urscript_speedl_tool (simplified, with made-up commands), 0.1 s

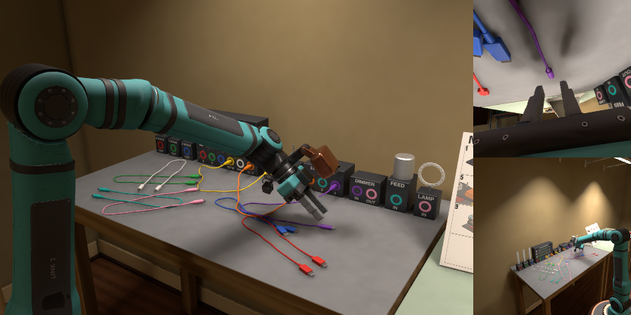R 197 514 1003, 64 71 -29, 41 0 91, 28. Camera 561, -1 34 94, 100 3 0

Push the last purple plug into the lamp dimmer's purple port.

speedl(in_tool([0.031, 0.007, 0.049, 0.00, 0.00, 0.00]), a=5)
rq_move(190)
